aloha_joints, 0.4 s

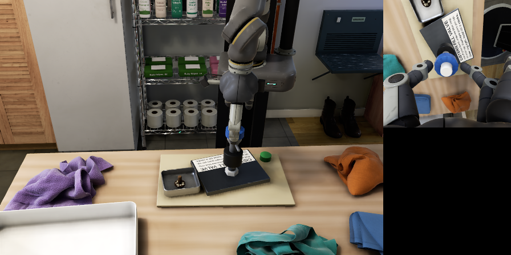R joints -11 19 -18 103 -13 71 154, 566 -36 188, -3 0 -100, -100 6 3, 60, tips 0 -43 176, 30 119 162, 0 40 178, -30 116 164. Torso joints 694. Camera 1445 -56 749, -83 -10 -54, -12 99 1
[-0.196, 0.333, -0.319, 1.798, -0.230, 1.244, 2.691, 0.39, 0.000, -0.043, 0.176, 0.030, 0.119, 0.162, 0.000, 0.040, 0.178, -0.030, 0.116, 0.164, 0.694]

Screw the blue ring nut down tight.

[-0.117, 0.322, -0.214, 1.800, -0.287, 1.232, 2.072, 0.39, 0.000, -0.043, 0.176, 0.030, 0.124, 0.158, 0.000, 0.040, 0.178, -0.030, 0.124, 0.158, 0.694]
